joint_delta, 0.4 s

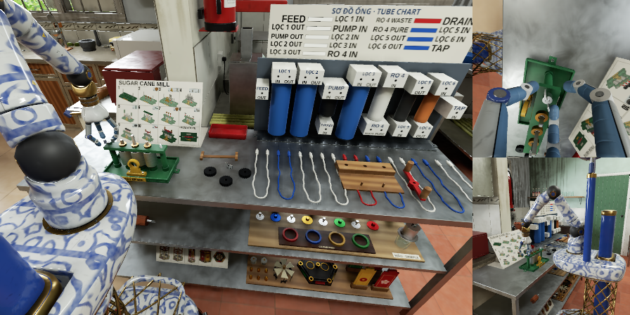R joints -51 29 -34 117 24 40 17, 433 156 142, 1 -1 -100, 97 -26 1, 46, tips 0 -31 147, 27 15 147, -24 20 147. Torso joints 581. Base. Camera -315 -447 649, 80 9 -59, 11 -99 0

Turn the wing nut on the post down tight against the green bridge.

R489485498527496487506503t500499500i500500500m495500501 B500500500
